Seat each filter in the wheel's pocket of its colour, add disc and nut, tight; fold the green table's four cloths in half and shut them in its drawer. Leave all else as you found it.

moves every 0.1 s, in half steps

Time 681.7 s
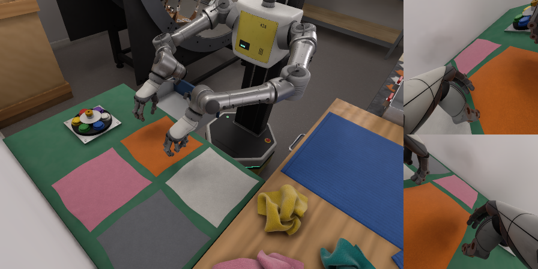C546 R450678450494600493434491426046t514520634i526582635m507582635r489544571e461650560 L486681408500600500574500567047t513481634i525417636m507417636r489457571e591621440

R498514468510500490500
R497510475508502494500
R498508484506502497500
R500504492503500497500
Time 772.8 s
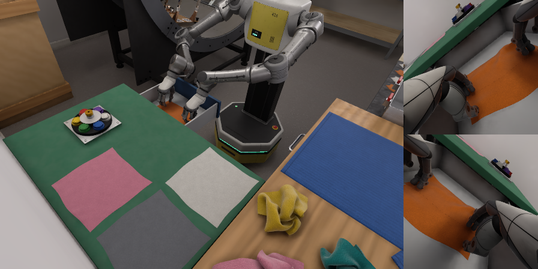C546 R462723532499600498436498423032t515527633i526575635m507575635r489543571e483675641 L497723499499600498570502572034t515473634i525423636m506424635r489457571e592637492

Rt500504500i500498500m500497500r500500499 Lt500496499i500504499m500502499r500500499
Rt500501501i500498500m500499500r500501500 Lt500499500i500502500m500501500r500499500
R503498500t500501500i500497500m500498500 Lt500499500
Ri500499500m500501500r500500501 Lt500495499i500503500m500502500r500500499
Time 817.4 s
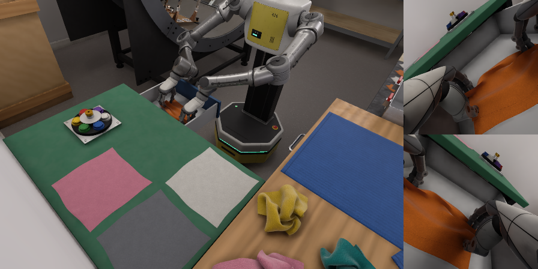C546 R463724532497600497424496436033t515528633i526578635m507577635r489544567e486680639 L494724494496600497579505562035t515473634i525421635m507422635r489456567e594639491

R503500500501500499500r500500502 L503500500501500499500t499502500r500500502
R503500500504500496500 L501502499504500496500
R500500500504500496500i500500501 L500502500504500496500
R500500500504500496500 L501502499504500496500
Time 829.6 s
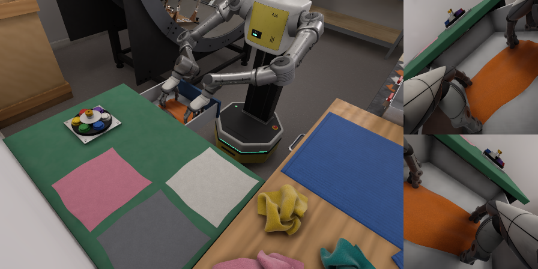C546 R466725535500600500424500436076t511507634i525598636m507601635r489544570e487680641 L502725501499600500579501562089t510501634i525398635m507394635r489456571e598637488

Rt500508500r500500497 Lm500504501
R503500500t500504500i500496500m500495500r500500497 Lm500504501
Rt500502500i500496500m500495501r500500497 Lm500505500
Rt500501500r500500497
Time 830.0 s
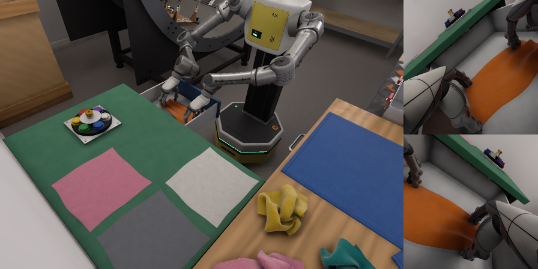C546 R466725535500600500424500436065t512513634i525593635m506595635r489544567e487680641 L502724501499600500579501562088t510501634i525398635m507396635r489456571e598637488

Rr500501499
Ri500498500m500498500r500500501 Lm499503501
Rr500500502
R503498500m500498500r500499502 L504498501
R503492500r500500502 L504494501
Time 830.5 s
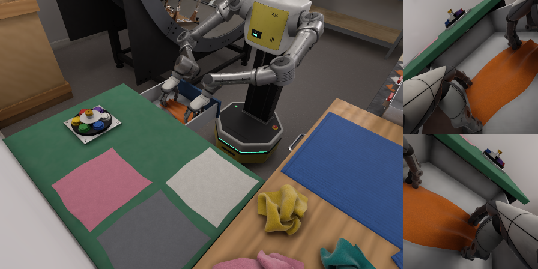C546 R467724535500600500424500436061t512514634i525590635m506592635r489544567e487680641 L502724501499600500579501562087t510501634i525398635m506398636r489456571e598637488

R501486499r500500502e493488496 L503488500
R500478500m500499500 L503480500m501500500
R501470501t499495500i500503500m500502500r500499503 L503472500m501498499
R503466500t499492500i500507500m500505500 L503466500
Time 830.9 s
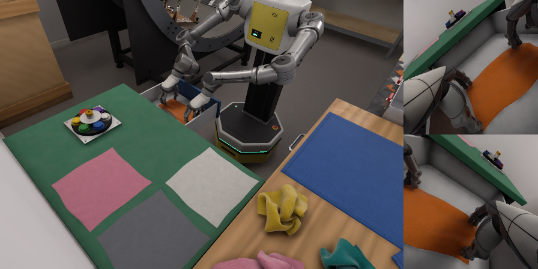C546 R466722535500600500424500436061t512513634i525590636m506591635r489544569e485678641 L503722501500600500579500562086t510501634i525398635m507400636r489456571e598635487

R503460500t498490500i500509500m500508500r500500502 L503460500
R503456500 L501456501m500499500
R501456501 L501456501
R503458500 L503458500
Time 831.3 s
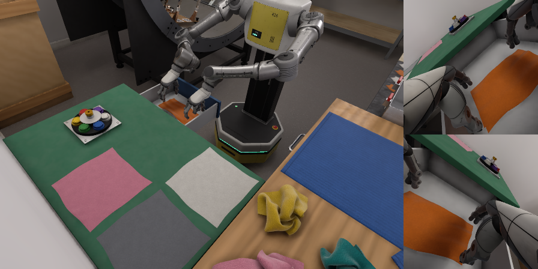C546 R466713535500600500424500436080t511503634i525599636m506599635r489544571e483675640 L503713501500600500579500562087t510501634i525398635m507397635r489456571e599630486

R503466500 L503466500
R503472500 L503474500
R500484500 L501484501
R500492500
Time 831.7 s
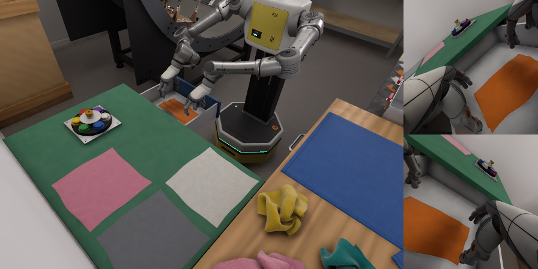C546 R466707535500600500424500436080t511502634i525599636m506599635r489544571e482673639 L503708501500600500579500562087t510501634i525398635m507397635r489456571e599626485

hold
hold
hold
R503492500t500499500 L503492500t500499500i500501500m500501500
R503484500t500503500i500498500m500497500r500500499 L503484500t500497500i500502500m500502500
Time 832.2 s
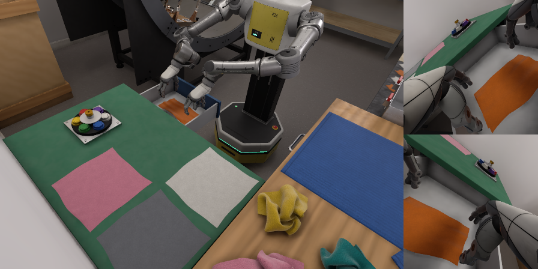C546 R466707535500600500424500436081t511502634i525599636m506599635r489544571e482673639 L503707501500600500579500562086t510500634i525398635m507398635r489456571e599626485

R503472500t500500499i500499500m500498500r500499500 L503472500t500496500
R503460500500498500500t500503500i500497500m500497500r500499500 L503462500t500491501i500505501m500504500r500500498
R503446500t500502500m500498500r499500500e483472492 L503448500500498500500t500498500i500502500m500503500r500501500
R503436500500496500500t500508500i500495500m500495500r500501498 L503438500t500496500i500502500r500501500
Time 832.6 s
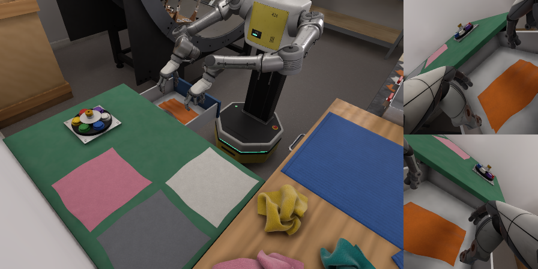C546 R467700535501600500424500435075t511505634i525596636m506596635r489543571e480669638 L503700501500600500578500562076t511494634i525402636m507401635r489457570e600622484

R510424493t500502500i500498500m500499500r500501500 L510426493500496500500t500501500i500499500m500501500r500500501
R519422480500496500500t500502500i500498500m500498500 L519422480t500499500i500502500m500503500
R534430458500496500500m501500500 L533430460500496500500t500496500
R547446439500496500500t500501500i500499500m500499500 L545446444t500499500i501500500m500501500
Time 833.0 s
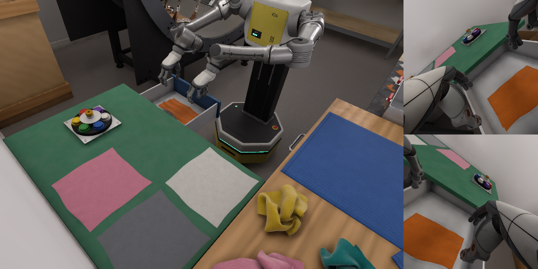C546 R471684529501600499426500433069t512508634i525593636m507594635r489544571e477663632 L507684495499600500576501565072t512492634i525403636m507404635r489457571e605612481

R556464429501496501500t500503500i500499500m500498500 L555466433501496499500t500499500i500502500m500502500
R559478426501494501500t500508500i500496500m500496500r500500498e515486415 L559478429t500498500
R559486426t500501500i500498500m500498500r500499500e520488417 L559486426500496500500t500493500i500504500m500504500r500500498
R559488426499496499500t500504500i500497500m500497500e525490422 L559488426t500498500i500501500m500502500r500500501
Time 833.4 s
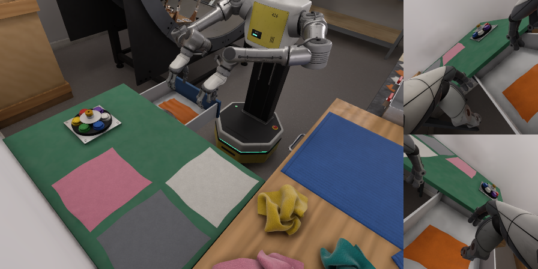C546 R483680514500600500428500430062t512512634i525591636m507591635r489543570e480660615 L519680480499600500575500566066t512488634i525406636m507407635r489457570e619609475

R560488425499496499500t500499500i500499500m500499500r500500501 L559488426499496499500t500501500m500501500r500500501
R559488426499496501500m500499500 L560488428t500497500i500503500m500503500r500499500
R559486426499496501500i500499500m500499500 L559488429500496500500t500499500i500501500m500501500r500499500
R559488426499494501500t500501500 L558488428t500498500i500504500m500503500r500501500
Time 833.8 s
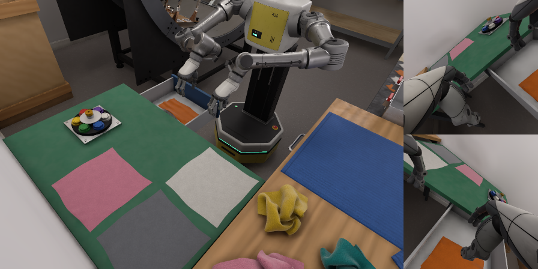C546 R495678498500600500430501428060t512512634i525589636m507589635r489544571e487658598 L531678465500600500573500568063t512487634i525408636m507409635r489456571e633607472

R559488426t500503500m500499500 L558488428500496500500t500498500i500501500r500501500
R558490428499496499500t500508500i500497500m500497500r500500498 L559488426500496500500t500494500i500503500m500504500r500500498
R558488428499496499500t500502500m500498500r500500501e545474432 L559488429500496500500t500499500m500502500r500499500
R558488428497496500500t500503500i500497500m500497500r501500500e546470434 L558488431500496500500t500499500i500505500m500503500r500500501
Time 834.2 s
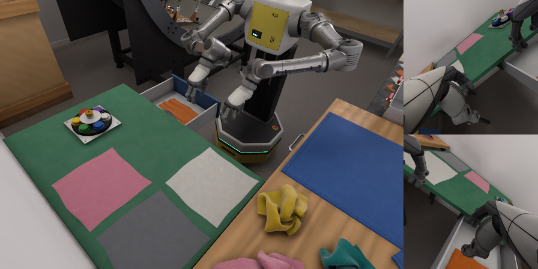C546 R507676482501600501433501426053t513517634i525587636m507587635r489543571e496654583 L543676449500600500572500570057t513484634i525411636m507412635r489456571e646607471

R556488429499496501500t500499500r500500501 L555488431t500498500i500501500r500500501
R553488432499496501500t500501500 L553490432500496500500t500493499i500502500m500504499r500500498
R549488439497496500500t500502500i500499500m500499500 L549490439t500499500i500502500m500502500r500501500
R543490449497496500500t500507499i500496499m500497499r500500498 L543490449t500499500r500500501
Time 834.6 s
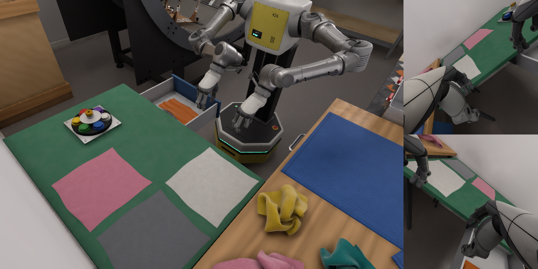C546 R518674468500600501434501424050t513519634i525585636m507585635r489544571e507648571 L554674436500600501570500571050t513481634i525414636m507416635r489457571e655607471

R532492461497496500500t500501500i500497500m500498500r500500501 L533492460499498499500t500495500i500505500m500504500r500500499
R523494470t500504500m500498500r500500499 L526492470t500499500i500503500m500503500r500500501
R516496480t500498500r500500501 L518492478499498501500t500499500i500501500m500501500
R512494487i500499500m500499500 L511494488t500502500i500501500m500500501r500500501
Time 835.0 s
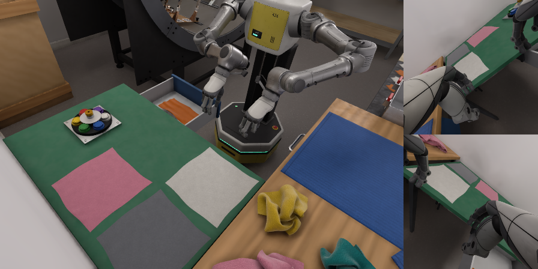C546 R522673462500600500436501424045t514521634i525582636m507582635r489544571e514645565 L559673429499600500569500572045t514479634i525417636m507418635r489457572e659607472

R507496496 L506496497
L501498501
Li500501500m500500499
hold
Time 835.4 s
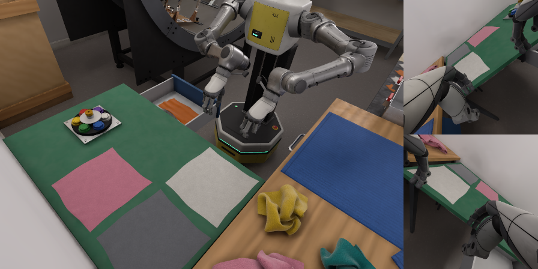C546 R523673461500600500436500424046t514520634i525582635m507582635r489544571e514644564 L559673429499600500569500572046t514480634i525418636m507418635r489457571e660607472

hold
hold
R499498504 L499496504
R497498506 L497496506
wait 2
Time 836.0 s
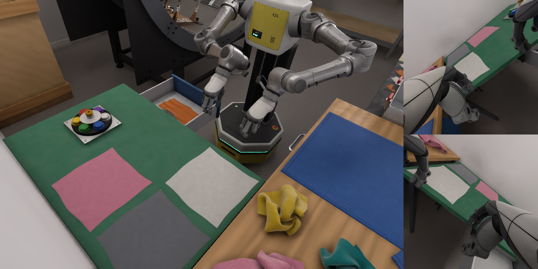C546 R523673461500600500436500424046t514520634i525582635m507582635r489544571e514644565 L559673429499600500569501572046t514480634i525418636m507418635r489457571e659607472

hold
hold
B504502500
B512506500
B521510500
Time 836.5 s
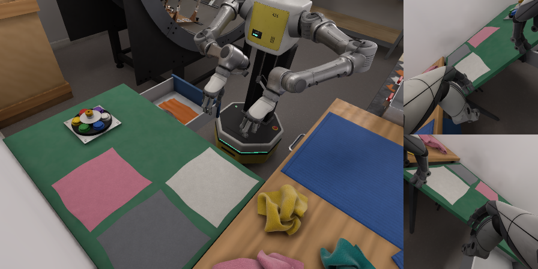C546 R522672461500600500436500424046t514520634i525582635m507582635r489544571e514644562 L559672428499600500569501572046t514480634i525418636m507418635r489457571e659607469

B528514500
B535518500
B542521500
B547523500
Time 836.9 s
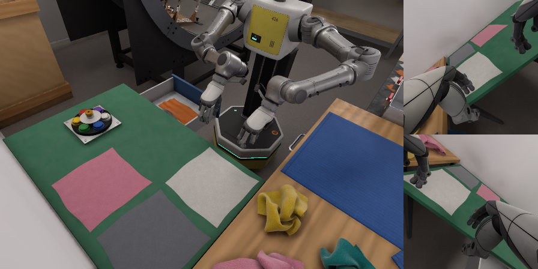C546 R518673444500600500436500424046t514520634i525582635m507582635r489544571e510644547 L554673412499600500569501572046t514480634i525418636m507418635r489457571e655608454

B550524500
B552525500
B552525500
B550525500
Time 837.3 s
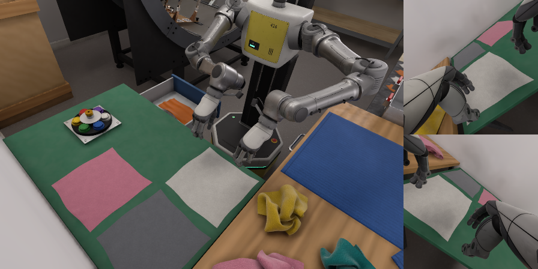C546 R512673421500600500436500424046t514520634i525582635m507582635r489544571e503644525 L548673389499600500569500572046t514480634i525418636m507418635r489457571e649607432

B547523500
B542521500
B537518500
B530515499
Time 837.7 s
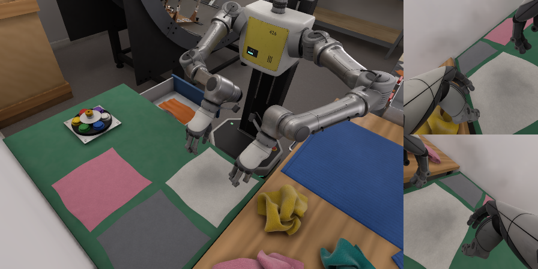C546 R507673404500600500436500424046t514520634i525582635m507582635r489544571e498645506 L543673372499600500569500572046t514480634i525418636m507418635r489457571e644607413

B522511500
B514507500
hold
hold
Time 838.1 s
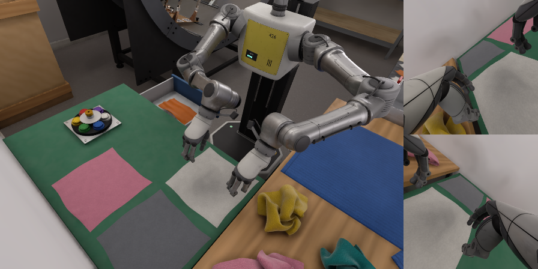C546 R505673395500600500435500424046t514520634i525582635m507582635r489544571e496645499 L541673363499600500570500572046t514480634i525418636m507418635r489457571e642607406

L500496506
hold
hold
hold
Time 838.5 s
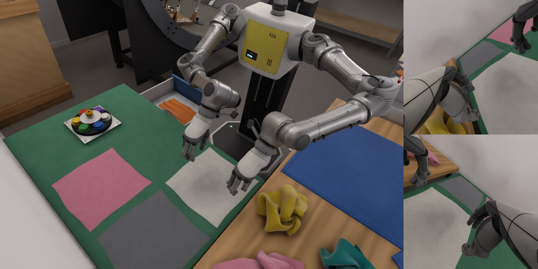C546 R505673396500600500435500424046t514520634i525582635m507582635r489544571e496644499 L541673363499600500570500572046t514480634i525418636m507418635r489457571e642607406

hold
hold
hold
hold
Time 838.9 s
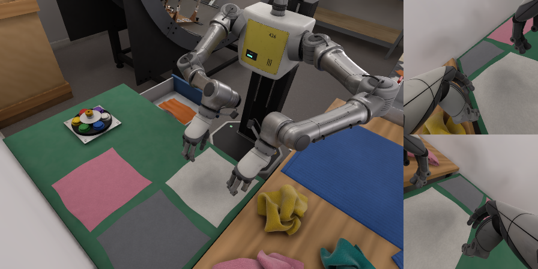C546 R505673396500600500435500424046t514520634i525582635m507582635r489544571e496644499 L541673363499600500570501572046t514480634i525418636m507418635r489457571e642607406

R497506503 L499506501
R494518503t500503500i500499500m500499500 L494518500t500497500i500502500m500501500
R489534503t500507499i500496499m500497499r500500498 L490534499t500493499i500504499m500503499r500500497
R484548502t500501500i500499500m500500501r500500501 L489548497t500499500i500501500m500500501r500499500
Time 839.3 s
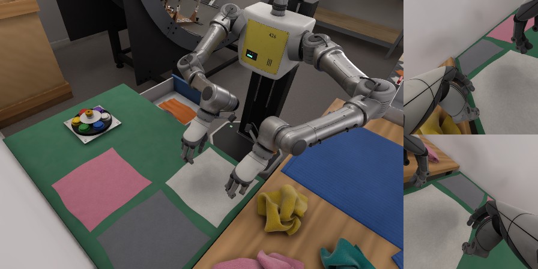C546 R504677396500600500435500424042t514522634i525580635m507581635r489544571e496646500 L540677363499600500570500572041t514477634i525420635m507419635r489457571e640609405

R487556502m500500501r500500501 L491556497499500499500t500502500i500499500m500500501r500500501
R494556503r500500501 L494556500
R497542503 L497542503
R500528503 L500526503
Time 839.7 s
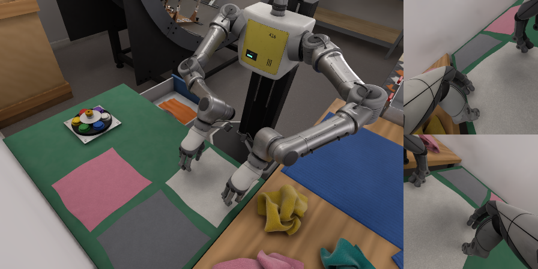C546 R502689395500600500435500424043t514521634i525580635m507581636r489544571e497652501 L538689362500600500570500572043t514479634i525419635m507419636r489457572e637615405

R500514503 L502516504
R502510504 L502510504
R500508503 L500506503
R500506503 L499504501
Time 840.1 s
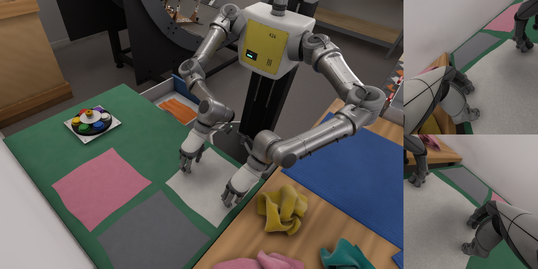C546 R502691395500600500435500424043t514521634i525580635m507581636r489544571e498653502 L539691362500600500570500572044t514479634i525419635m507419636r489457572e637616405

R500504503 L500502503
L500504503
hold
Rt500499500
L500504503501500499500
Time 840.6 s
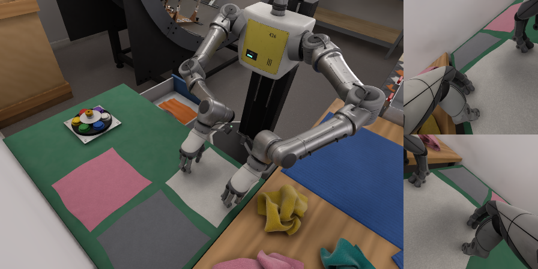C546 R502691395500600500436500424043t514521634i525580635m507581635r489544571e498654502 L538691362500600499569501572043t514479634i525420635m507420635r489457572e636617405

Lm500499500
hold
Rt500501500i501498500m500499500 Lt500499500i500501500m500501500
Rt500503500 Lt500497500
R499504501t500509499i500496499m500496499r500500498 L500502503t501491499i500504500m500504500r500500498
Rt501514498i499493499m500493499r500500497 L499502501t501486498i500506499m500506499r500500497
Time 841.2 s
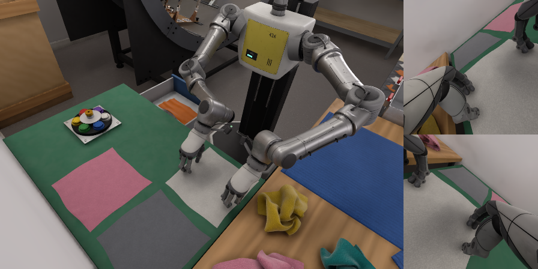C546 R502691395500600500436500424040t514522634i526578635m507579635r489544570e498654502 L538691362500600500569500572037t515474634i525421635m507422635r489457570e636617405

R499504501t501515497m500493498r500500497 Lt501486498i500508499m500507499r500500497
Rt501515498i500495500m500495499r500500497 Lt500490498i499508499m500506499r500500497
Rt500510498i500496499m500496499r500500497 L500502503t499508502i500501501m500498501r500500503
Rt498490502i501504501m500504502r500500504
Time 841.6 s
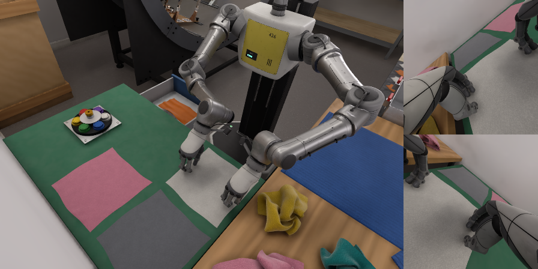C546 R501691395500600500435500424019t517537632i525572634m507572633r489544567e498653502 L538691361500600500569501572028t515469633i525424635m507426635r489457570e636617405

Ri501505501 Lr500500503
Ri501506502r500500504
Rt499493501
Rt499494501i500505501m500503501
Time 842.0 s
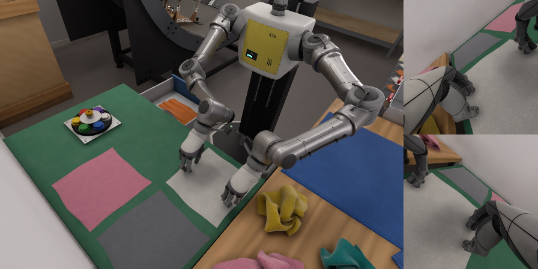C546 R502691395500600500435500424032t515527634i525574635m507575635r489543571e498653502 L538691362500600500569501572035t514474634i526423636m507424635r489457571e636617405

R499500501500500500500t499495501i500506501 L499498501500500500500t500501500
Rt499495501 Li500500499
R500500503i501505501
Rm501502501
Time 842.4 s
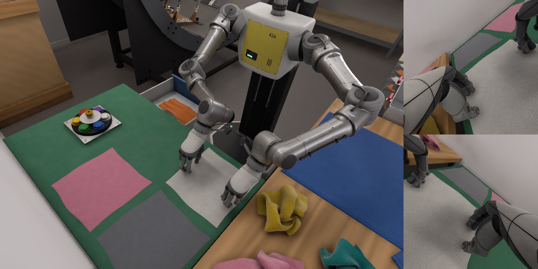C546 R502691395500600500435500424037t514524634i525578636m507577635r489543571e498653502 L538691361499600500569501572035t514475634i526424635m507424635r489457571e636617405

hold
Rm500501500
R500504503m499500500 L500502503
R500506503t500501500i500498500m500498500 L500504503t500498500m500501500
R499506501501498499500t500504499i500496499m500498499 Li500499501
R497506500t501510498i499493498m500495498r500500498 L499504501t501493499i500501500m500503499r500500499
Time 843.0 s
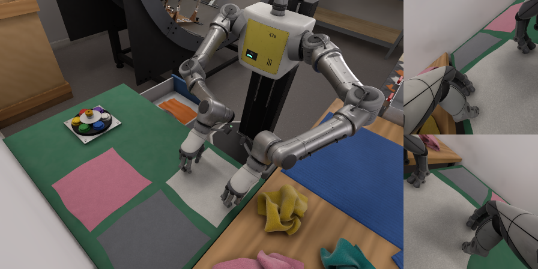C546 R501691395500600500436500423037t514523634i526577636m507577635r489543571e498653501 L538691361499600500570501572035t514474634i526423635m507424635r489457571e636617405

R497506500t501516497i499491498m500493498r500500497 L497504500t501488497i499505499m500505498r500500497
R499506501t501513497r500500497 L496504499t501484496i499507498m500507498r500500497
R499504501t500508498i499492499m500496499r500500497 L496504499t501486497r500500497
R499504501t499501500i500493499m500499500r500500497 L497502500t500493499i500504500r500500497
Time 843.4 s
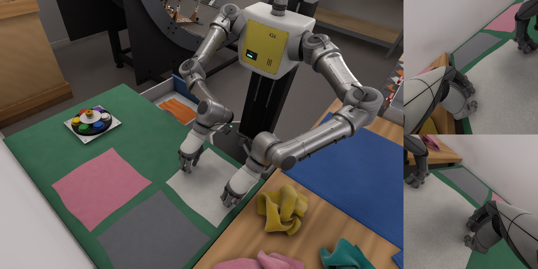C546 R501691394500600499436500423017t517538631i525573635m507570633r489544568e498653501 L537692361499600500569501572015t517461631i525428634m507431633r489457568e635617405

R499504501t498491503i500502501m500502502r500500503 L499500501t499496499i500503500m500502500r500500497
Rt499494503m500499502 L499500501t498510503i501496501m500497502r500500504
R499504501t500498502m500498501r500500504 L497502500t498508503i501499501m500500502
Rt500502501m500496500 Lt499504503i501501502m500502502
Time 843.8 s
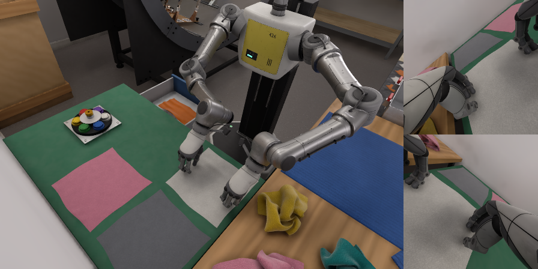C546 R501691394500600500436500423022t516534634i525573635m507570635r489543571e499653501 L537691360499600500569501572018t516464633i525429634m507431634r489457570e635618405

R497506500t500503500m500495500 L497502500
R496506499t501504500m500495500 L497502497t500498501i500504501m500504501
R494506497t501505500m500495500 L497504497t501496500i500506500m500505500
R493506496t500501500m500495500 L497504497t501494500i500507500m500506500
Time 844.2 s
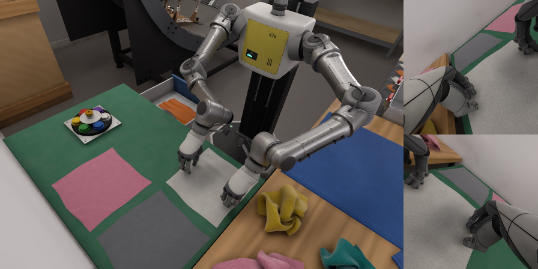C546 R500691393501600500436500423020t516533635i525574636m507565635r489543571e499652500 L536691360499600500569501572015t516465635i526432636m507435636r489457571e634618405

Rm500495500 L497506497t501493499i500507499m500506499
Rm500495500 Lt501492499i500507499m500506499
Rm500495500 L499506499t502490499i500506500m500505500
Rm500495500 L499506499499500499500i500505500m500504500
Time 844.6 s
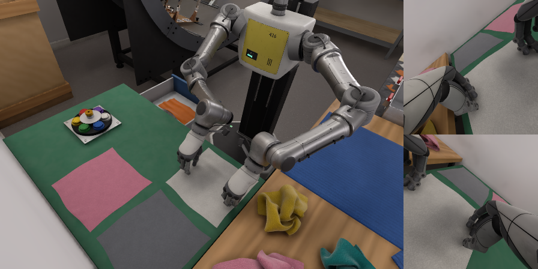C546 R500691393501600500436501423019t515531635i525575636m507558635r489543571e500651500 L536691360500600500569500572006t516465636i526442635m507443635r489457571e633618405

Rm500495500 Lt502488498i500505500m500504500
Rm500495500 Lt502487498i500506499m500505500
Rt501510498i500496499m500499499 Lt502487498
R497502503t502516496i500493498m499497497r500500497 L499500501t502489497i499502499m500501499
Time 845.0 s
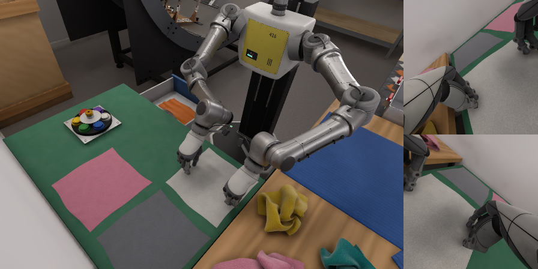C546 R500691393501600500436501423016t515531635i525574636m507552635r489543571e500651500 L536691360500600500569500572000t516461637i526448635m507448635r489457571e633618405

R497496503t502518495i500492498m499497497 L499496501t502486496i499502499m500501498r500500499
R499488504497502503500t500505498i500499500m500505500r500500498 L500490503497500503500t500496498i501494502m500494500
R502482510t497486501i500508501m501518502r500500501 L506484508t498512500i502481503m501482502r500500501
R503486511497500503500t496476502i500514501m501529502r500500503 L506484508497500503500t497516498i501474501m501473501r500500501
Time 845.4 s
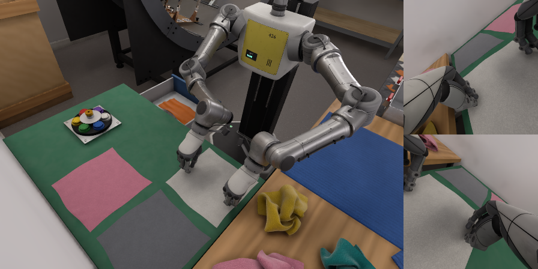C546 R500690393500600499435499424008t517540632i525571635m506558634r489543569e499652500 L536690360500600499569501572001t517458635i527442637m507441635r489457570e634617405

Rt496479502m500521501 Lt496523499i501476499m500480500
Ri500506500m500514500 Li499485498m499487499
L500500503
Lm500497500
